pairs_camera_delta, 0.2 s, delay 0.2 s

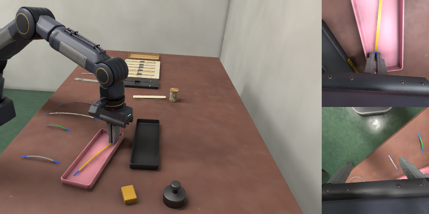R -468 -33 633, -6 87 48, 60 -35 72, 110. L -146 100 818, -7 87 48, -88 -28 38, 4. Camera 505, 6 -88 -48

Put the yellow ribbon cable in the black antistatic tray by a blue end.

R: position x=+0 y=+0 z=+0 rotation rx=+0.0 ry=+0.0 rz=-0.1 | L: position x=+1 y=-13 z=-6 rotation rx=-0.2 ry=+0.1 rz=-0.3 grip=+1
